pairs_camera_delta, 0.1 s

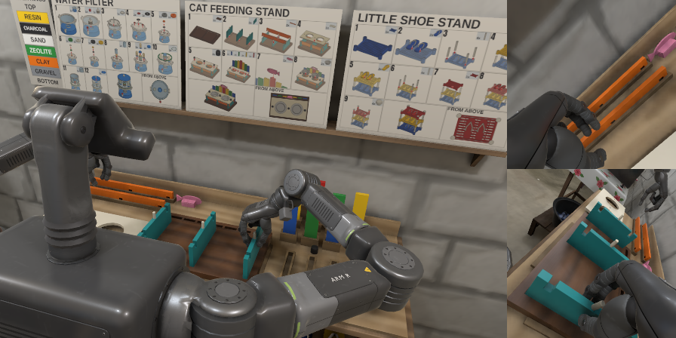R 1 197 995, -7 88 47, -96 -18 20, 12, tips 15 32 125, 24 59 125, 6 59 126, -10 42 56, -22 41 51. L -494 32 1172, -2 88 47, -41 42 -81, 25, tips 15 -27 124, 24 -67 126, 6 -66 125, -10 -41 66, -22 -39 59. Base. Camera 1510, 3 -88 -47

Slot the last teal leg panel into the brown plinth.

R: position x=+3 y=-28 z=-14 rotation rx=-0.2 ry=-0.2 rz=-0.7 grip=+11 thumb thumb_x=+0 thumb_y=-8 thumb_z=+0 index index_x=+0 index_y=+9 index_z=+0 middle middle_x=+0 middle_y=+9 middle_z=+0 ring ring_x=+0 ring_y=-2 ring_z=+2 little little_x=+1 little_y=-2 little_z=+2 | L: position x=+6 y=+5 z=+49 rotation rx=+1.1 ry=-4.7 rz=-2.8 grip=-11 thumb thumb_x=+1 thumb_y=-12 thumb_z=-3 index index_x=-1 index_y=+6 index_z=-2 middle middle_x=+0 middle_y=+6 middle_z=-2 ring ring_x=+0 ring_y=+0 ring_z=-2 little little_x=+1 little_y=+0 little_z=-2 | base forward=+0 left=+0 turn_left=+0.0
